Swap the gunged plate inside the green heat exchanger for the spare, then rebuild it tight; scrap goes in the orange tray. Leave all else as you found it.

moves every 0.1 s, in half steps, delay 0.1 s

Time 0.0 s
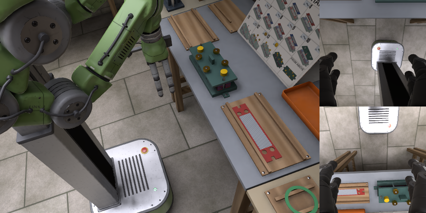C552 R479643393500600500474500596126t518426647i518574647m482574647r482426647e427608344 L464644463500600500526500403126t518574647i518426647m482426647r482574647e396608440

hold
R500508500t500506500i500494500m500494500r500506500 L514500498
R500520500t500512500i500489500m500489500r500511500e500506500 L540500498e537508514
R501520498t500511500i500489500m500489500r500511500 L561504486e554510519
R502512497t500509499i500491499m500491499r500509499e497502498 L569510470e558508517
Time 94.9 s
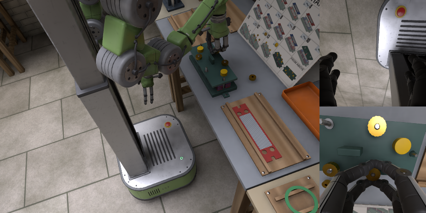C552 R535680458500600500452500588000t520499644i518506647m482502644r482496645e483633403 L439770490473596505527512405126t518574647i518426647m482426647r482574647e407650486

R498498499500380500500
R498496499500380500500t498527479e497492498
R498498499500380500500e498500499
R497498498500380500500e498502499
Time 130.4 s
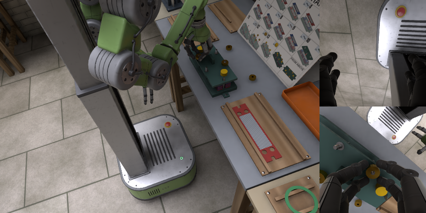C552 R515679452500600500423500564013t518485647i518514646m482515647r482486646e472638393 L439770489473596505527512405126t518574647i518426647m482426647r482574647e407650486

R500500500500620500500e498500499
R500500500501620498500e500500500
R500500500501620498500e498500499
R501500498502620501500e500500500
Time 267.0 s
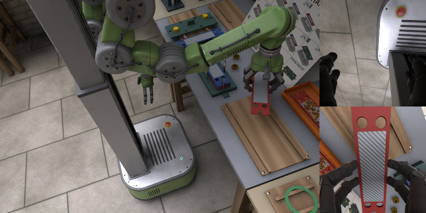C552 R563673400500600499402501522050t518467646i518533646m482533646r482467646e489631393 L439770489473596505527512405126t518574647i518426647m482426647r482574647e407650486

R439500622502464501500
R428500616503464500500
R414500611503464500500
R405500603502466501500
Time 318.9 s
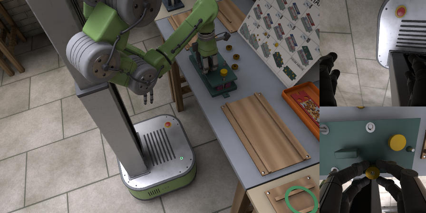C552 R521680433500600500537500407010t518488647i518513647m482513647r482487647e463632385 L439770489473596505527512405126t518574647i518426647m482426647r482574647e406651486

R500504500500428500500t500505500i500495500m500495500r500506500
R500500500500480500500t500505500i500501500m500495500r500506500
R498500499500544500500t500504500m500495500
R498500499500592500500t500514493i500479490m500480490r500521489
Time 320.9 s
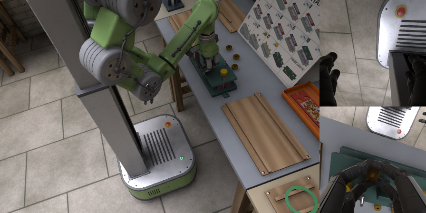C552 R521681433500600500461500592000t520495646i518502643m482506647r482499644e465641386 L439770490473596505527512405126t518574647i518426647m482426647r482574647e406651486

R498500499500620500500e498498499
R498498499500618500500r500541463e500500500
R498498499500618500500e500502500
R498498499500620500500e498502499
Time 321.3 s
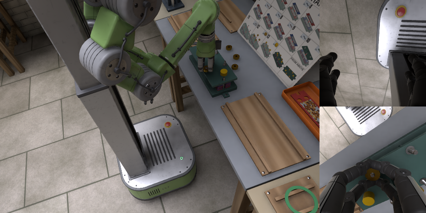C552 R521681433500600500544500590000t520494646i518502643m482506647r482500644e465641386 L439770489473596505527512405126t518574647i518426647m482426647r482574647e406651486

R498498499501620498500e498498499
R498498499501620498500e498498499
R498498499500618500500
R498498499500610500500i500460465m500453458r500540464
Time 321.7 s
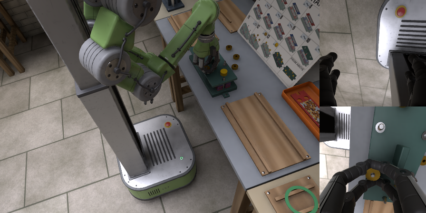C552 R521681433500600500594500535000t520495646i518501643m482507647r482500643e465641386 L439770489473596505527512405126t518574647i518426647m482426647r482574647e406651486

R498498499500570500500t498525483i500470478m500462471r500530477
R498500499500528500500t498506495i500493495m500485490r500507495
Rt499492500i500511503m500506499r500487503
R497498500t499492501i500514504m500507500r500485504
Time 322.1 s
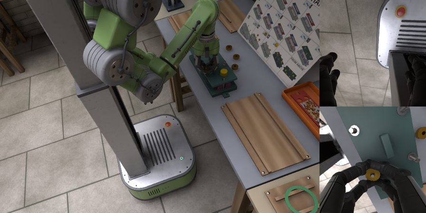C552 R521681433500600500600500493000t520493646i518501643m482507646r482500643e466644387 L439770489473596505527512405126t518574647i518426647m482426647r482574647e406651486

Rt499492502i500515504m500508501r500485504
Ri500512503r500488503
Ri500504501r500495501
Ri500499500r500499500
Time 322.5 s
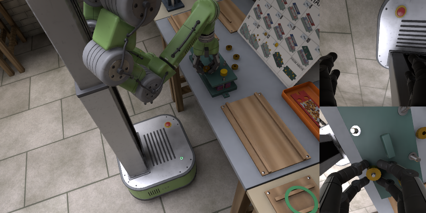C552 R521681433500600500600500493014t518486647i518516647m482514646r482484647e466644386 L439770489473596505527512405126t518574647i518426647m482426647r482574647e406651486

Rr500502500
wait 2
R501492498500452500500
R501486498500404500500
R500490500500382500500
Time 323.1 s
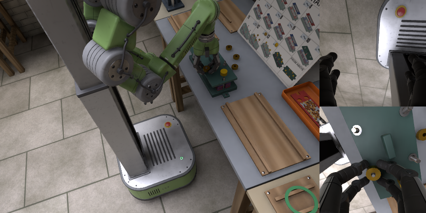C552 R521680433500600500600500505013t518486647i518514647m482515646r482486647e465643386 L439770489473596505527512405126t518574647i518426647m482426647r482574647e406651486

R499496502502382501500
R500500500500380500500i500501500
R500500500500380500500
R500500500500382500500e495470496 Le500500500
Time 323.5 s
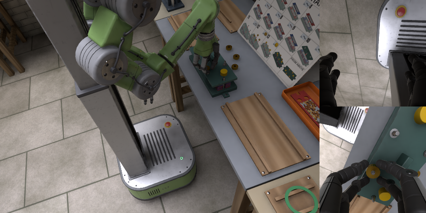C552 R521679433500600500561500579012t518486647i518514646m482515646r482486647e464638386 L439770489473596505527512405126t518574647i518426647m482426647r482574647e406651486

R500500500500382500500
R500500500500382500500
R500500500500380500500
R500500500500382500500e500492500
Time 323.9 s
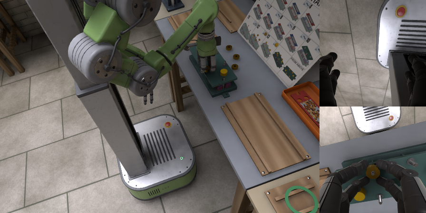C552 R521679433500600500470500595013t518486647i518514646m482514646r482486647e463632385 L439770489473596505527512405126t518574647i518426647m482426647r482574647e406651486

R500500500498382499500e500500500
R500498500500382500500e502502501
R500498500500382500500e502502501
R501500498500382500500e502502501
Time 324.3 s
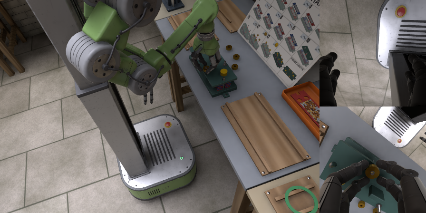C552 R521679433500600500413500549013t518486647i518514646m482515646r482486647e463632385 L439770489473596505527512405126t518574647i518426647m482426647r482574647e406651486

R500500500498382499500e500498500
R500500500498380499500e502500501
R500500500500380500500e502502501
R500500500499380502500r500498500e502500501
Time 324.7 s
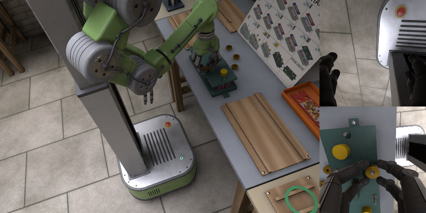C552 R521679433500600500406500466013t518486647i518514646m482515646r482487647e463632384 L439770489473596505527512405126t518574647i518426647m482426647r482574647e406651486

R500500500500382500500e500498500
R500500500500380500500e500500500
R500500500500382500500e500500500
R500502500500382500500e500500500
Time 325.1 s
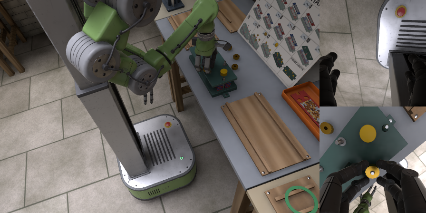C552 R521679433500600500464500407013t518486647i518514646m482515646r482485647e463632385 L439770489473596505527512405126t518574647i518426647m482426647r482574647e406651486

R501506498500380500500t500504500i500498500m500498500r500503500e500504500
R501508498500382500500t500506500i500495500m500496500r500505500
R500508500500390500500t500506500r500505500
R500504500500428500500t500506499i500495500m500496500r500506499
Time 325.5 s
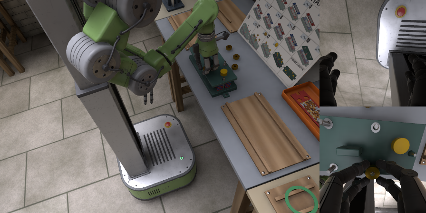C552 R521680433500600500556500417006t518490647i518512647m482512646r482488647e463631384 L439770489473596505527512405126t518574647i518426647m482426647r482574647e406651486

R500502500500480500500t500505499i500495500m500496500r500506499
R498500499500544500500t500504500i500495500m500496500r500505500
R498500499500592500500i500495500m500495500r500504500
R501500498500614500500m500495500
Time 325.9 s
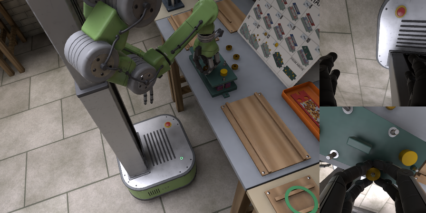C552 R521681433500600500563500422000t519493647i518508647m482509646r482493646e463631384 L439770489473596505527512405126t518574647i518426647m482426647r482574647e406651486

R501502498500618500500t500516492i500479489m500480490r500519490
R498502499500618500500t500525485i500467478m500468479r500532479
R498500499500620500500t500530480i500461470m500462471r500539471
R500500500500620500500t499531477i500459466m500461468r500539467
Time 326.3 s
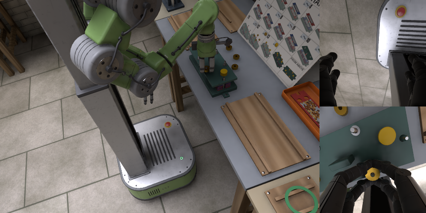C552 R521681433500600500485500401000t519496647i518503646m482504645r482498645e464636385 L439770489473596505527512405126t518574647i518426647m482426647r482574647e406651486

R500498500500620500500t498535472i500456459m500457461r500543460
R500498500500620500500t498533475i500458463m500458465r500541464
R500498500500620500500t498535472i500456459m500456461r500543461e503510502
R500498500500618500500e502500501
